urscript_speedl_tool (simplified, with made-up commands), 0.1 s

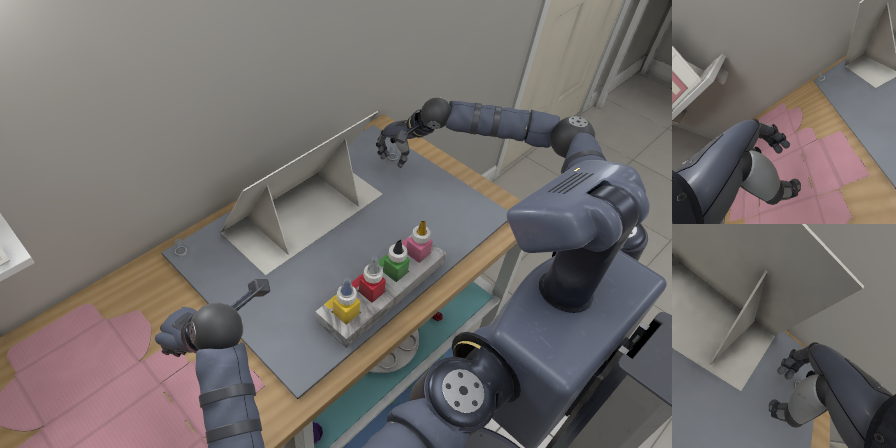R 159 1003 1155, 0 100 -1, -70 1 71, 39, tips 15 20 124, 24 74 125, 7 74 125, -10 40 66, -22 39 60. L -235 872 497, 0 100 1, 77 0 -64, 48, tips 15 -15 125, 24 -78 126, 6 -78 125, -10 -41 66, -21 -39 59. Base. Camera 1985, 0 74 67, 100 -1 0

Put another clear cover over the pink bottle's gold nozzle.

right: speedl(in_tool([-0.208, 0.126, 0.000, -0.02, 0.03, 0.12]), a=5)
right: rq_move(151)
right: set_thumb([0.000, 0.000, 0.000])
right: set_index([0.000, 0.000, 0.000])
right: set_middle([0.000, 0.000, 0.000])
right: set_ring([0.000, 0.000, 0.000])
right: set_little([0.000, 0.000, 0.000])
left: speedl(in_tool([0.000, 0.000, 0.000, 0.00, 0.00, 0.00]), a=5)
left: rq_move(129)
left: set_thumb([0.000, 0.000, 0.000])
left: set_index([0.000, 0.000, 0.000])
left: set_middle([0.000, 0.000, 0.000])
left: set_ring([0.000, 0.000, 0.000])
left: set_little([0.000, 0.000, 0.000])
set_base([0.000, 0.000, 0.00])
